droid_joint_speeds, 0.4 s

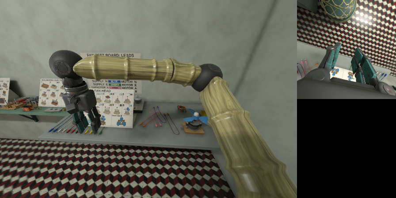R joints 114 5 102 106 117 95 -74, 448 242 280, -1 0 -100, 1 100 0, 42. Torso joints 479. Base. Camera 142 1 557, 89 1 -46, 1 -100 0

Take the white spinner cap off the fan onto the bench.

[-0.11, 0.44, -0.01, 0.21, -0.05, 0.09, -0.23, 0.62, -0.002, 0.000, 0.000, 0.000]
